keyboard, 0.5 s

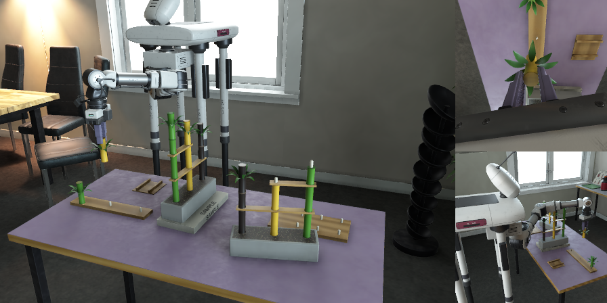R -468 459 1376, 0 100 0, 14 0 99, 23. Base. Camera 761, 0 35 94, 100 1 0

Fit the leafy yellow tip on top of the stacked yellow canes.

> a8 r85 s12 q3 x23
